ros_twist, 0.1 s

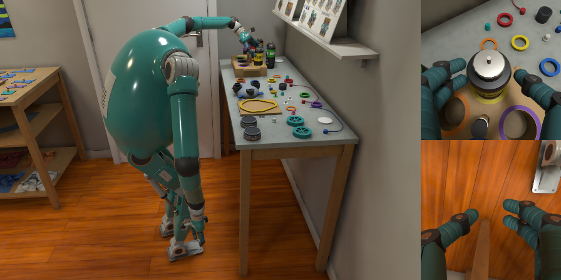R 41 -310 314, -1 -1 -100, -1 100 -1, 30, tips 0 -24 145, 12 23 147, -12 23 147. L 684 346 951, 41 -60 -68, -84 -55 -2, 58, tips 0 38 145, 12 -38 147, -12 -37 147. Base. Camera -216 -1256 1435, 29 81 -51, 93 -36 -4

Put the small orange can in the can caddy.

right_twist: {linear: {x: 0.000, y: 0.000, z: 0.000}, angular: {x: 0.00, y: 0.00, z: 0.00}}
right_gripper: {position: 0.029}
right_thumb: {thumb_x: 0.000, thumb_y: 0.000, thumb_z: 0.000}
right_index: {index_x: 0.000, index_y: 0.000, index_z: 0.000}
right_middle: {middle_x: 0.000, middle_y: 0.000, middle_z: 0.000}
left_twist: {linear: {x: 0.000, y: 0.000, z: 0.000}, angular: {x: 0.00, y: 0.00, z: 0.00}}
left_gripper: {position: 0.061}
left_thumb: {thumb_x: 0.000, thumb_y: 0.000, thumb_z: 0.000}
left_index: {index_x: 0.000, index_y: 0.000, index_z: 0.000}
left_middle: {middle_x: 0.000, middle_y: 0.000, middle_z: 0.000}
cmd_vel: {linear: {x: 0.000, y: 0.000}, angular: {z: 0.00}}
